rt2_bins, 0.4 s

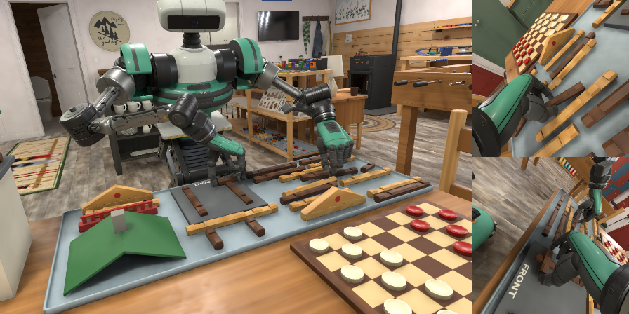R 522 -61 32, -1 -1 -100, 0 100 -1, 44, tips 15 6 125, 15 86 126, 6 44 73, -10 41 64, -22 40 58. L 602 200 22, 1 0 -100, -98 19 0, 5, tips 15 -32 124, 16 -61 125, 7 -44 68, -10 -40 60, -21 -40 54. Base. Camera 1216 -326 340, -88 36 -32, 40 91 -6

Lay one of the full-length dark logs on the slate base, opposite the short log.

0 143 117 152 127 127 106 144 128 130 128 128 128 128 128 128 128 128 127 129 128 128 128 128 128 128 128 128 128 255 128 128 128 128 128 128 128 128 126 128 128 127 128 127 127 128 128 128
